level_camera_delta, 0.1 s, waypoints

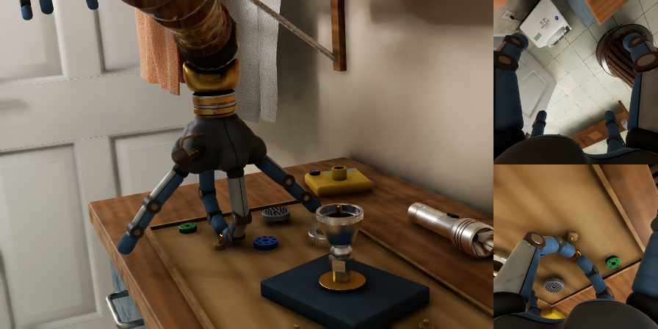R -55 342 899, 0 100 0, -40 0 92, 12, tips 0 -15 164, 146 0 157, 0 16 165, -146 0 158. L -407 7 1304, 7 100 -2, 46 -5 -89, 195, tips 0 110 179, 110 0 179, 0 -110 179, -110 0 179. Camera 355, -2 26 97, 100 7 0

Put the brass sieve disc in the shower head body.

R500502500500500500488t500501497i498500502m500497496r503500502 L500500500
